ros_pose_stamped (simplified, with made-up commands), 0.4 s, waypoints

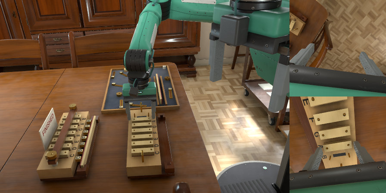R 597 -37 77, 1 0 -100, 99 -13 1, 76. L 484 400 387, 0 -1 -100, -33 94 0, 110. Base. Camera 685 733 576, -12 -87 -48, -98 17 -6
right_pose: {position: {x: 0.5973, y: -0.0370, z: 0.0768}, orientation: {x: 0.753, y: 0.659, z: 0.002, w: 0.003}}
right_gripper: {position: 0.0756}
left_pose: {position: {x: 0.4836, y: 0.4001, z: 0.3875}, orientation: {x: 0.169, y: -0.986, z: 0.002, w: 0.001}}
left_gripper: {position: 0.1100}
base: {forward: 0.0000, left: 0.0000, turn_left: 0.000}

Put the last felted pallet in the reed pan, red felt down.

right_pose: {position: {x: 0.5925, y: -0.1754, z: 0.0919}, orientation: {x: 0.758, y: 0.652, z: 0.003, w: 0.002}}
left_pose: {position: {x: 0.4835, y: 0.3996, z: 0.3877}, orientation: {x: 0.169, y: -0.986, z: 0.002, w: 0.001}}
base: {forward: 0.0001, left: -0.0001, turn_left: 0.000}
